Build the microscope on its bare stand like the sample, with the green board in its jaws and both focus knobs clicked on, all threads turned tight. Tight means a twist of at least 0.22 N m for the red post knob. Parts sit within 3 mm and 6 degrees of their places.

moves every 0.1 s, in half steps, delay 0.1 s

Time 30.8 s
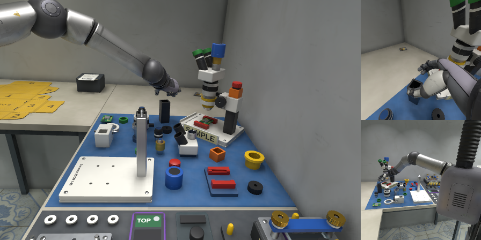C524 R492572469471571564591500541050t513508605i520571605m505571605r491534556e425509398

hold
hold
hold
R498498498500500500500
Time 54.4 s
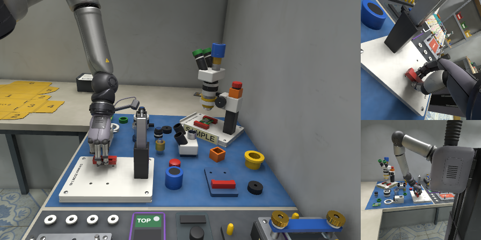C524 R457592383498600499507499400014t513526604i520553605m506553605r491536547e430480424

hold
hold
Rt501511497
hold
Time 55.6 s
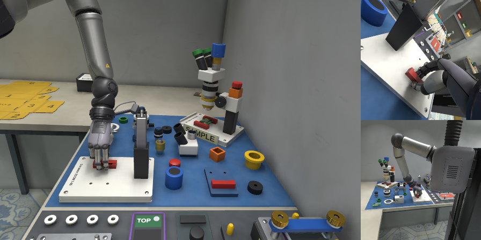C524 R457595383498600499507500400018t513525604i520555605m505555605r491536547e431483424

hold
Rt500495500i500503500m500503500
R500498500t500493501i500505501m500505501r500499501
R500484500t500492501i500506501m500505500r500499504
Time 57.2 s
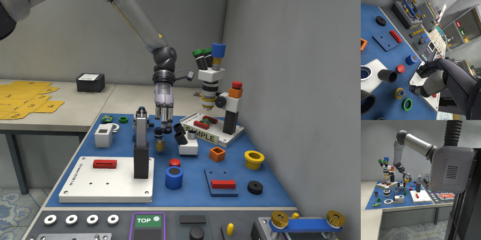C524 R503573404498600499507499400033t512516604i520562605m505562605r491534555e448478415

R651528412
R632542387
R611552374
R586556379
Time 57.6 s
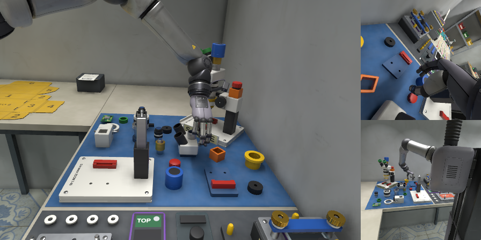C524 R526579388498600500507500400033t512516604i520562605m505562605r491534555e465489406

R563554396502500496500
R540544424
R523534451
R510524471
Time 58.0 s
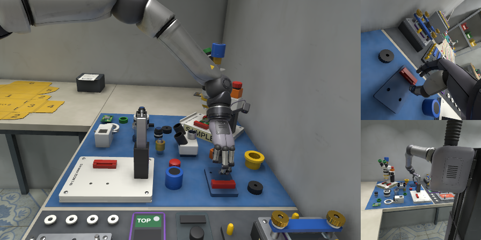C524 R535587374499600500507500400033t512516604i520562605m505562605r491534555e473497398

R503516486
hold
hold
hold
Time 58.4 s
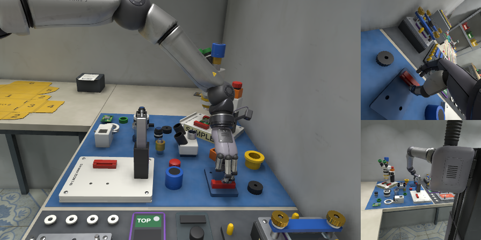C524 R536590372500600500507500400033t512516604i520562605m505562605r491534555e473499397

hold
R498512498
R498526498
R498536496
R498536498t500503500i500496500m500496500
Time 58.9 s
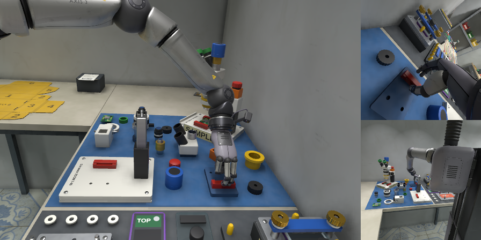C524 R536593372500600500507500400033t512516604i520562605m505562605r491534555e474502396

R498528498t500511500i500488500m500488500
R498520500t500511500
Rt500501500i500499500m500499500
R498504500t501505499i499498499m500498499r500500499
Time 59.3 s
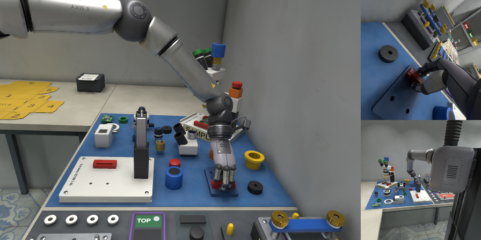C524 R536597371500600500507500400017t512524605i520553606m505553605r491534555e474506396

Rt501511497i499495498m500496498r500500497
Rt502513496i499493498m500494498
hold
Rt501512497i499492498m499494498r500500498
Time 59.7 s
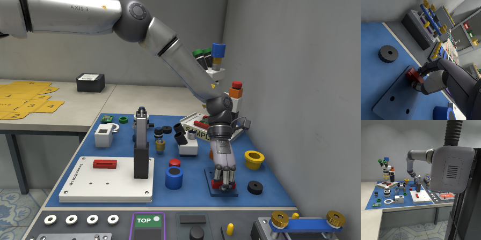C524 R536597371500600500507500400015t513526604i520554605m506553605r491534552e474506396

Rr500500498
Rr500500498
R498492500
R498476500t501512496r500501498
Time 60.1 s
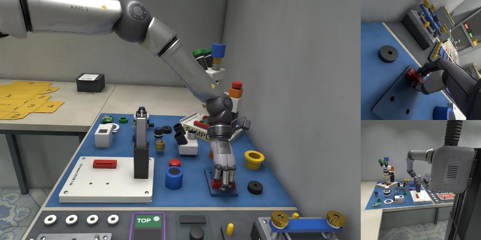C524 R536597371500600500507500400014t512526604i520553605m505553605r492534550e474506396

R498446500
R496414500e492428506
R496388500i499494498r500501498e490410503
R496376498
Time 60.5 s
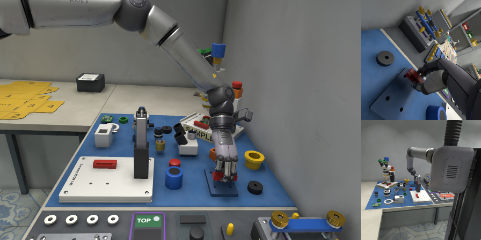C524 R536586372500600501507501400014t512526604i520553605m505553605r491535548e473496397

R498376498
R498384498
R498400500
R498422500
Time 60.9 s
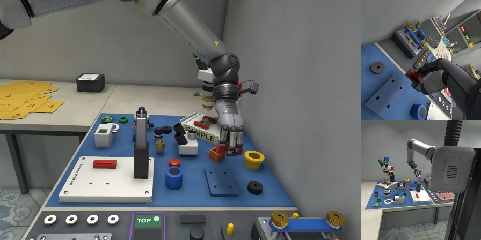C524 R536567371500600501507501400014t512526604i520553605m505553605r491536547e469482397

R498450500
R498472498
hold
hold
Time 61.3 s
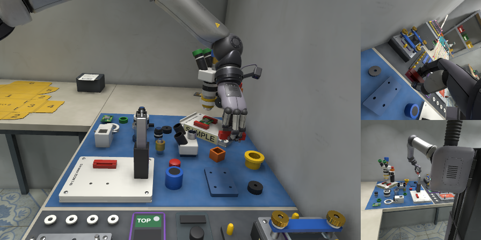C524 R536561371500600500507500400014t512526604i520553605m505553605r491536547e468478397

R498498500
hold
B499501500
B495506500
B488515500
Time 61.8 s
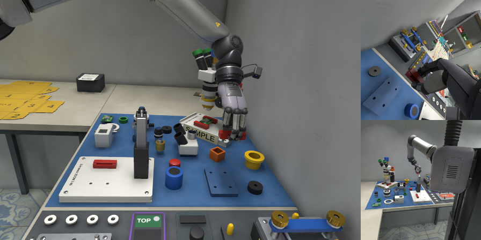C524 R536561371500600500507500400014t512526604i520553605m505553605r491536547e467478396

B478526500
B470537500
B463544500
B460548500
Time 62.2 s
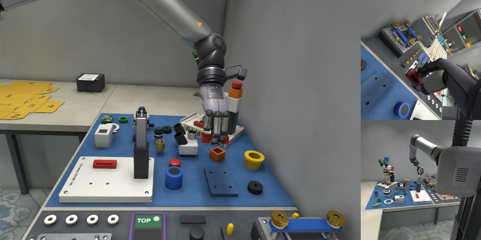C524 R519561363500600500507500400014t512526604i520553605m505553605r491536547e451477389

B459549500
B462547500
B465542500
B471535500
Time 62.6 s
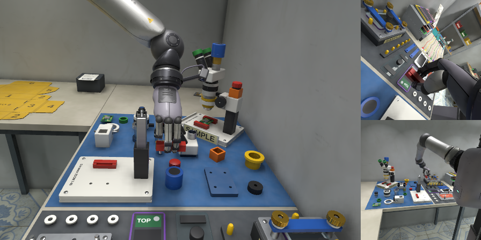C524 R496560352500600500507500400014t512526604i520553605m505553605r491536547e428478377

B479526499
B488515499
hold
hold
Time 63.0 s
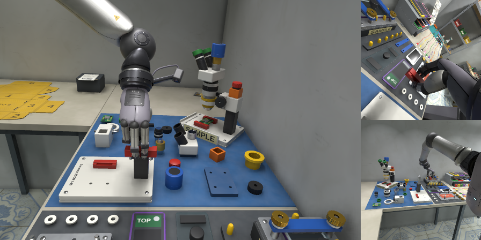C524 R487560347500600501507501400014t512526604i520553605m505553605r491536547e420478373

hold
Rt500512497
hold
hold
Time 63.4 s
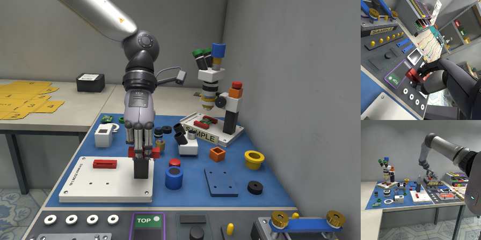C524 R488561348500600500507500400014t512526604i520553605m505553605r491536547e420478373

hold
hold
hold
hold
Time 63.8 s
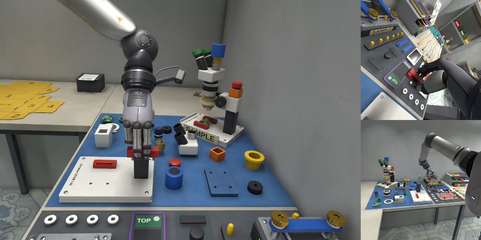C524 R488561348500600500507500400014t511526604i520553605m505553605r491536547e420478373

R484498507
R469502518
R442512535
R416524549500502500500
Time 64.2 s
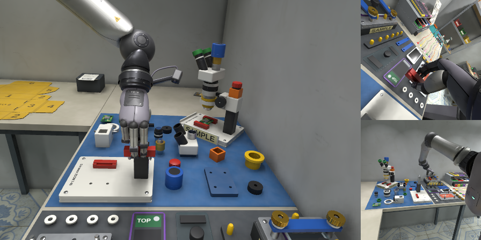C524 R484561350500600500507500400014t511526604i520553605m505553605r491536547e417477376

R395544560
R387560566
R395578562500502500500
R411590551
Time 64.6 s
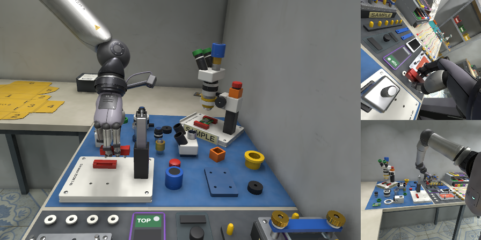C524 R468570361500600500506500400014t511526604i520553605m505553605r491536547e408477385

R436590535500502502500
R457582520
R477562511
R488544505e510532503
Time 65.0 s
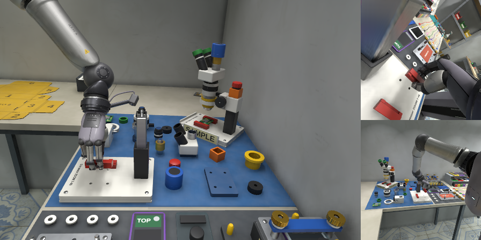C524 R459584366499600500505500400014t511526604i520553605m505553605r491536547e406485391

R494526500e510520499
R498516500e508512498
Re506506498
hold
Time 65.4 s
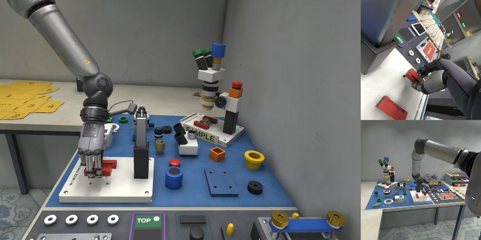C524 R459588366499600500505500400014t511526604i520553605m505553605r491536547e407487391

hold
Rt502512496
hold
hold
R498506500500502500500
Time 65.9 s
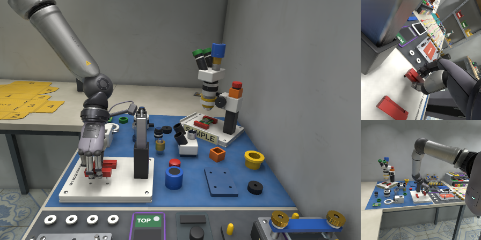C524 R459588366499600500505500400014t512526604i520553605m505553605r491536547e407487390

R498512500
R498518498
R498518498
R498516498
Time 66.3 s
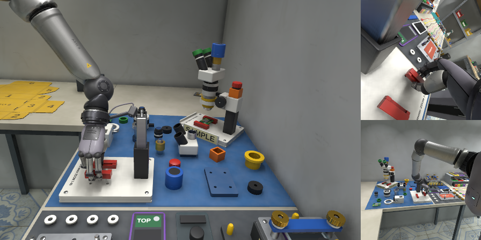C524 R459591366499600500504500400014t512526604i520553605m505553605r491536547e408490391

R498512500
hold
hold
hold
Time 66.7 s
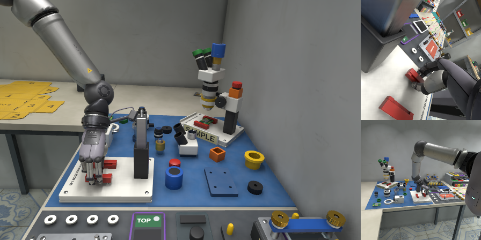C524 R459593366499600500504500400014t512526604i520553605m505553605r491536547e408491391

hold
R498506500498500500500
R498512500498500502500t501509497i499495498m500495498
R498514500t500503499i500498499m500498499
Rt500499500i500501500m500501500
